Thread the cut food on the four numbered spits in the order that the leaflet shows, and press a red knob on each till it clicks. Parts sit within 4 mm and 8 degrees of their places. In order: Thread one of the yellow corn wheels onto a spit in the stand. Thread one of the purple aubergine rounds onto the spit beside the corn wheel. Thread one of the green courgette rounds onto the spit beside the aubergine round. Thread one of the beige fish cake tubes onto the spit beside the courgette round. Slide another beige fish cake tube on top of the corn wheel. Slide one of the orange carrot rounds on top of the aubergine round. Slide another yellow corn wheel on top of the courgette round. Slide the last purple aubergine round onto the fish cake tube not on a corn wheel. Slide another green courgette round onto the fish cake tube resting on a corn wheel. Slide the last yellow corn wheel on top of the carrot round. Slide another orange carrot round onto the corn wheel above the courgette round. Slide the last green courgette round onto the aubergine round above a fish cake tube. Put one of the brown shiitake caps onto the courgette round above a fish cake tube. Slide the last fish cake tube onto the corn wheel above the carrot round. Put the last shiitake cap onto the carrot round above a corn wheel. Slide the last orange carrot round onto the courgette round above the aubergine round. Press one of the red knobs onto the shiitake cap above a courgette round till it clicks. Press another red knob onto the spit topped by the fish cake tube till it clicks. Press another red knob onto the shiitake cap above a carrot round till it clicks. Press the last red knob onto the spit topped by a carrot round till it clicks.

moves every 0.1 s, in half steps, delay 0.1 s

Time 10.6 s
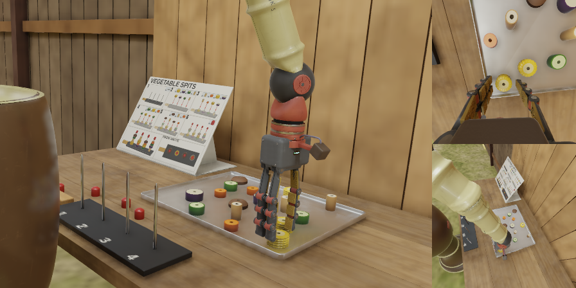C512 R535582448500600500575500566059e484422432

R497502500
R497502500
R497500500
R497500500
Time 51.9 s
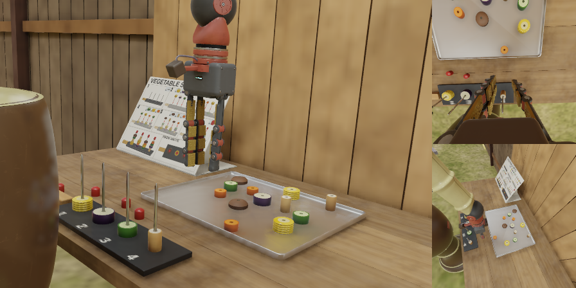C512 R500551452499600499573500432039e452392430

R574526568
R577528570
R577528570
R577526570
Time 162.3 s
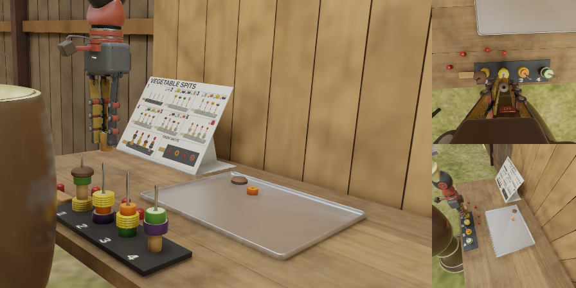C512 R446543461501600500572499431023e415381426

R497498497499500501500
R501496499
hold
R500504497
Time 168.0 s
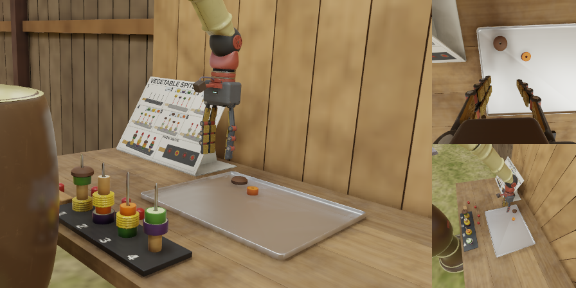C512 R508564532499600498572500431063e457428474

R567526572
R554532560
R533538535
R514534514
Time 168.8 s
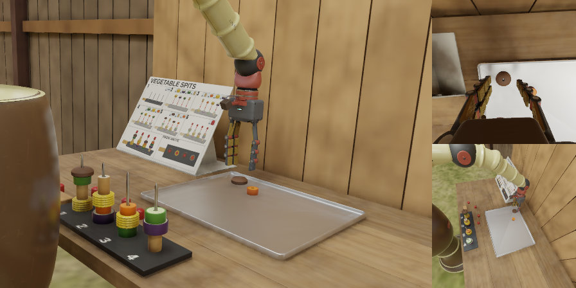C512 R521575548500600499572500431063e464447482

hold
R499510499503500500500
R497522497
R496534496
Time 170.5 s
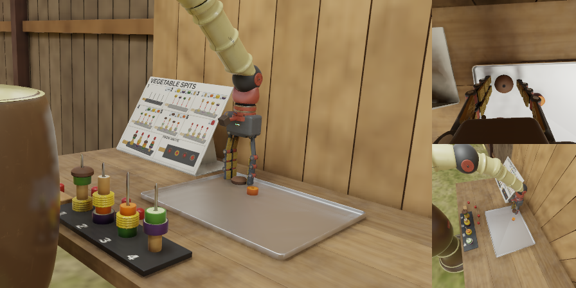C512 R521586548500600500572500431063e465454483

hold
R500496497500500500476
hold
hold
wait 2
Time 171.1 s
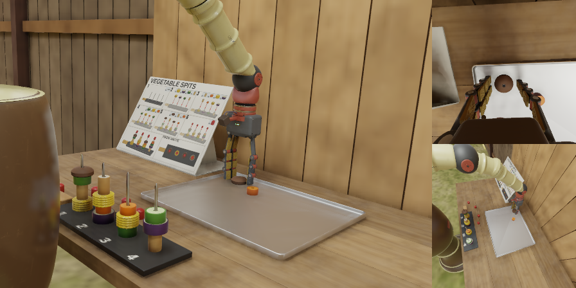C512 R521586548500600500572500431061e465454483

hold
hold
hold
hold
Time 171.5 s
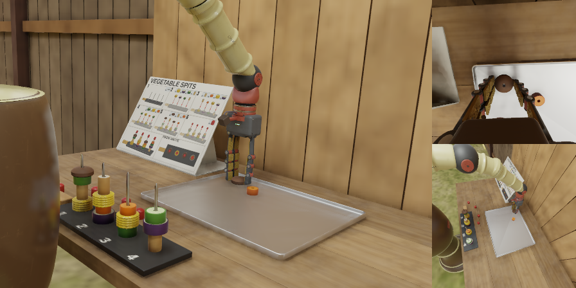C512 R521586548500600500572500431046e465454483

hold
R500484497500500500490
R500464497
R496438493
R488418480
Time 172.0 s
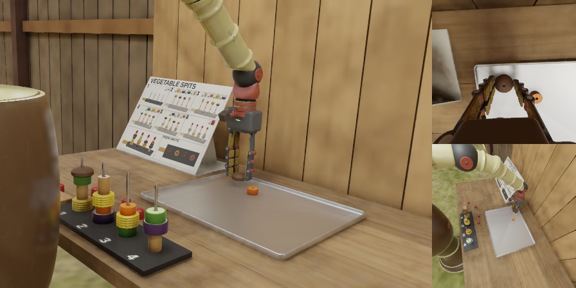C512 R521580548500600501572500431046e464449482

R478418459
R463436434
R451458415
R447468408
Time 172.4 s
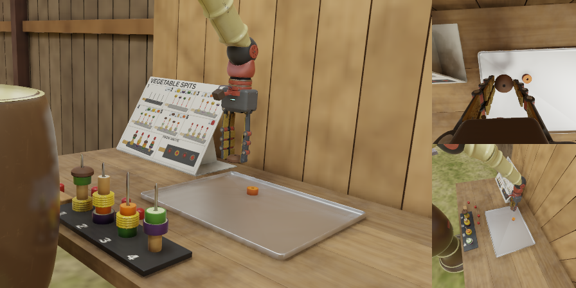C512 R515567538501600501572500431046e461434477

R446472406499500501500
R446474406
R446474406
R446472406
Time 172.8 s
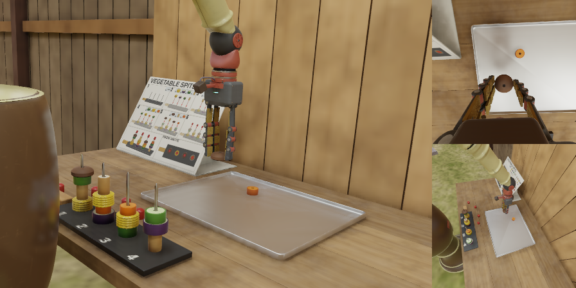C512 R502561517501600502572500431046e453414464

R446472406
R446472406
R446474406
R447474408
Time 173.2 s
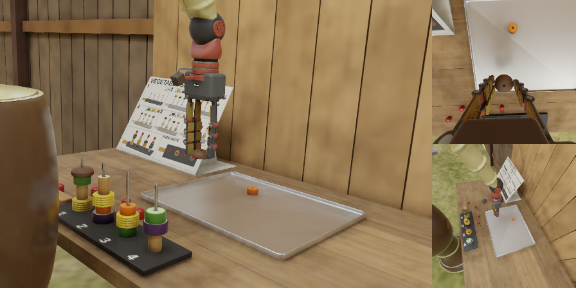C512 R491555497501600501572501431046e446402452

R447474408
R446472406
R446472406
R447474408
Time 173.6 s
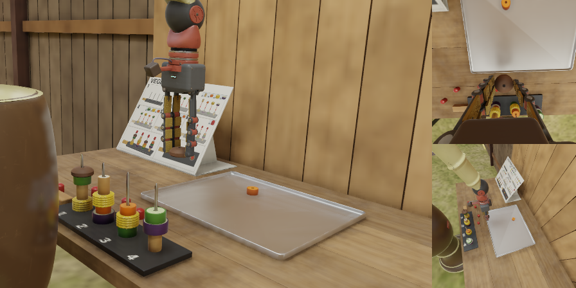C512 R481551480501600501572501431046e440394443

R446476406
R446480406
R446484409
R448490412
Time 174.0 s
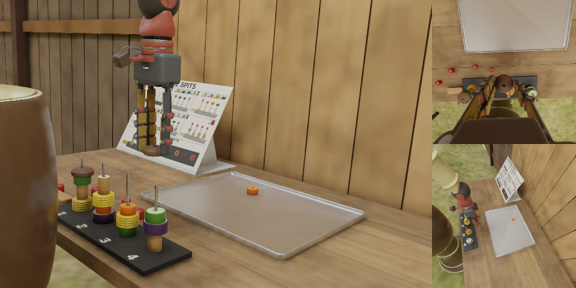C512 R470547461501600502572501431046e431386431

R457494426
R469496446
R482498466e500492494
R493498485
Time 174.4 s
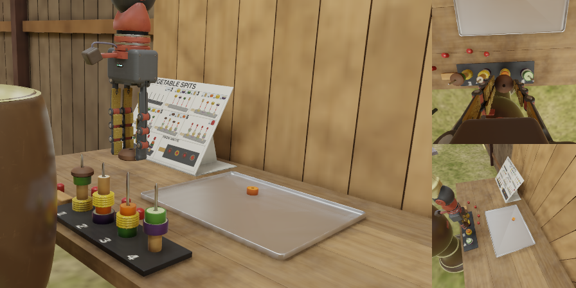C512 R461546447500600501572501431046e424382422

hold
hold
hold
R496512496
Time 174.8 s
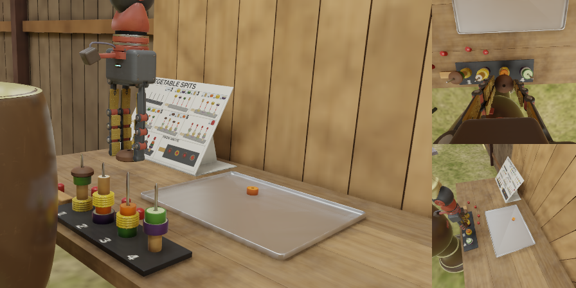C512 R461546446500600500572500431046e425382422

R496528496
R497534497
R503530500
R500534497
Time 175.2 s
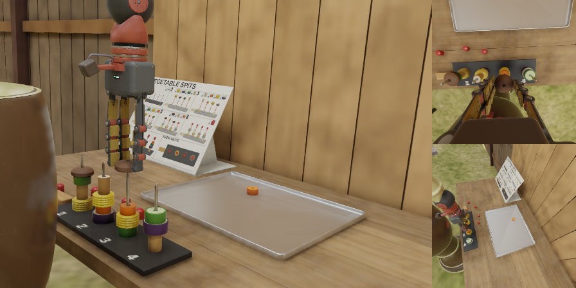C512 R461553446500600500572500431046e430386426

R500538497
R497548497
R497556497
R499552499
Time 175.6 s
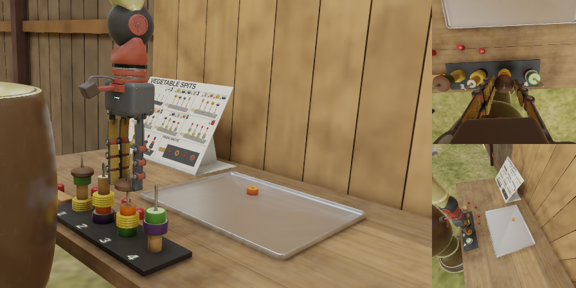C512 R461564446500600500572500431046e438394431

R499538499
R499518499
hold
R498498496
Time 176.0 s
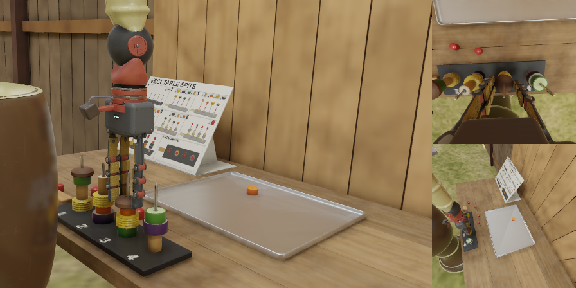C512 R461569446500600501572500431046e441398433

hold
hold
R499498499500500500515
R499498499500500500513
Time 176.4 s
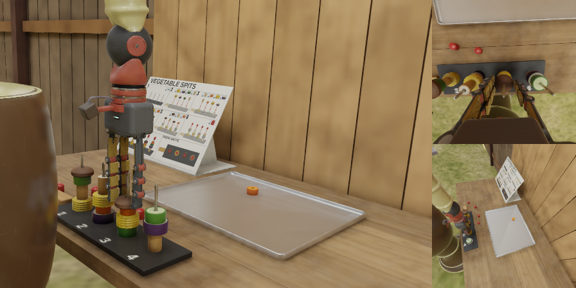C512 R461569446500600501572500431046e441398433

hold
hold
hold
hold
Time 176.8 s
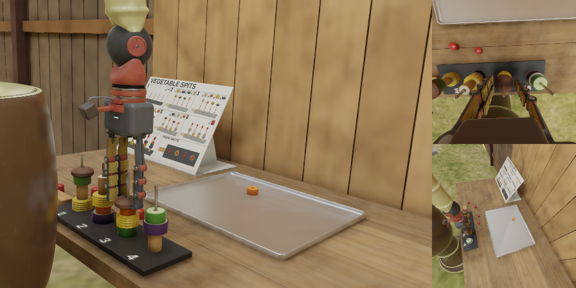C512 R461569446500600500572500431056e441398433

R499494499
R499476499
R500452497
R500422497
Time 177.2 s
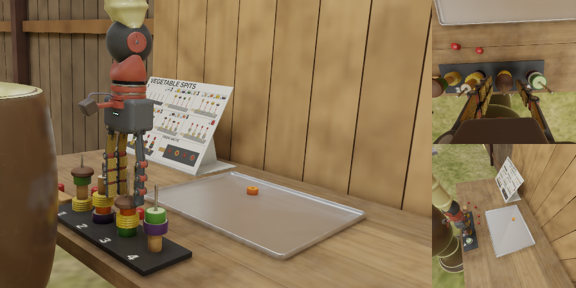C512 R461566446500600500572500431059e440397432

R501404501
R519412521
R541434547
R561472569
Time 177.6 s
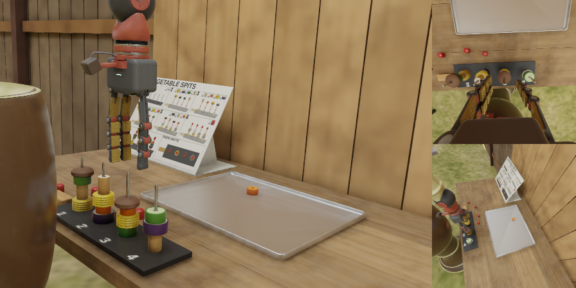C512 R463548448501600501572500431059e429384425

R574504582
R575522583
R574524582500500500500
R571524579
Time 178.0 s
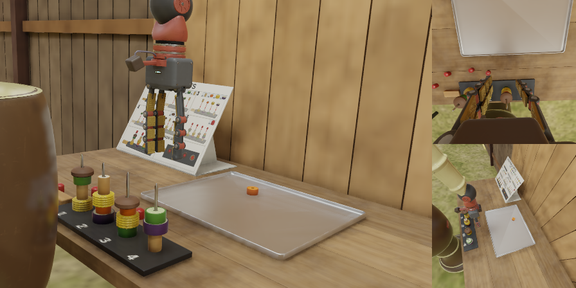C512 R478550466499600499572500431059e436388434

R570524578
R570524580
R573524583
R573526583
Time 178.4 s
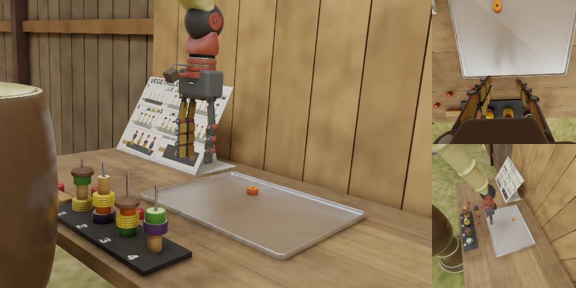C512 R495556486499600499572500431059e450401448

R574526582
R573526580
R573524580
R571524582
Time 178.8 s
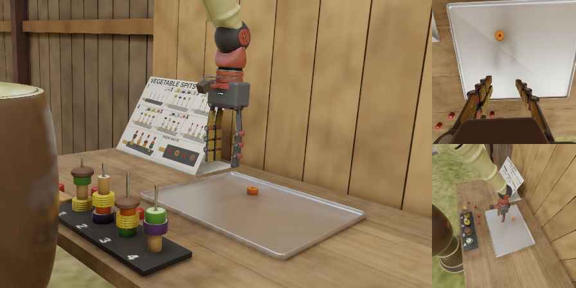C512 R509562502499600499572500431059e457410456

R571524582
R568530576
R562534568
R541540544
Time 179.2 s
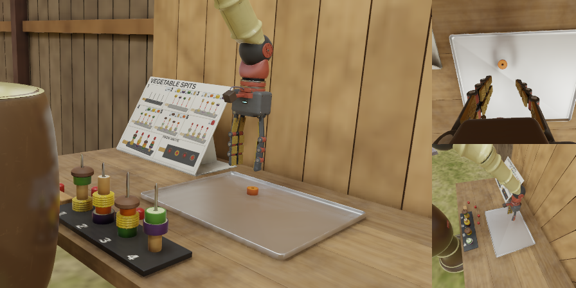C512 R524568519499600499572500431059e465426466

R519538521
R503524503
hold
hold
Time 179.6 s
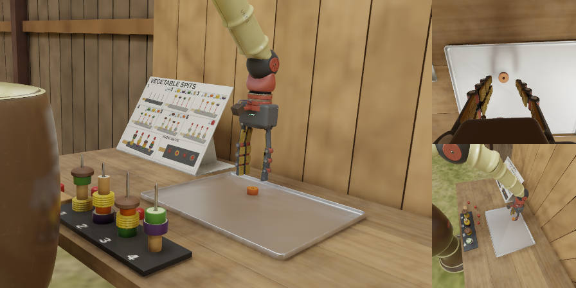C512 R528575524500600500572500431059e469436470

R500496497
hold
hold
hold
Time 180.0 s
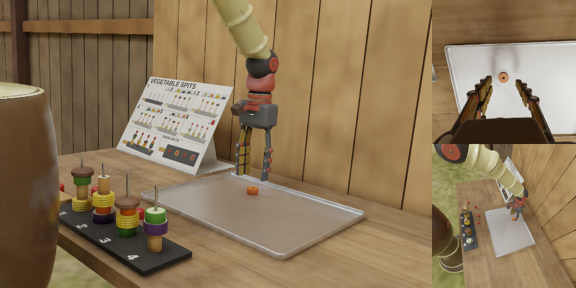C512 R528575524500600500572500431059e469436470

R499496499
hold
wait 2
R501510501500500500487
R503522503
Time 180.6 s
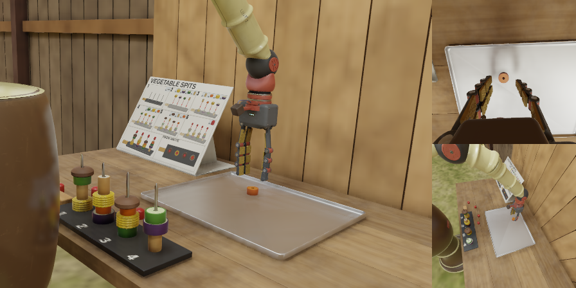C512 R528575524500600500572500431059e469436470

R501534501
R500536500
R497534497
R497524497
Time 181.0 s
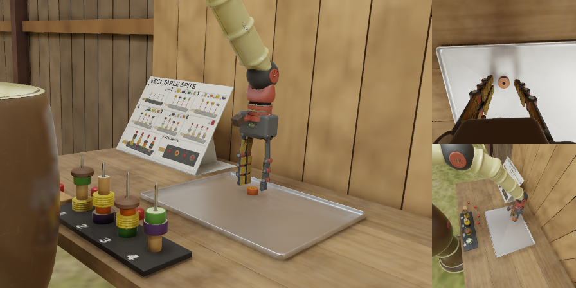C512 R529584525500600499572500431046e471444472

R499510499
hold
hold
hold
hold
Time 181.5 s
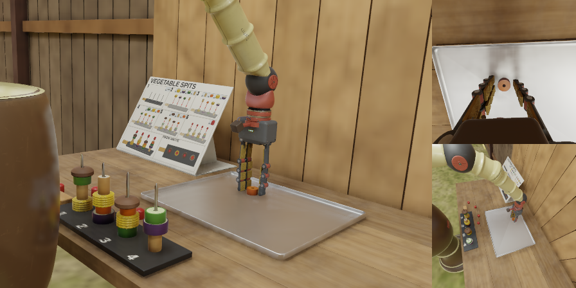C512 R528586525500600500572500431046e471445472

hold
hold
R498496496
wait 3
R499496499500500500477
hold
hold
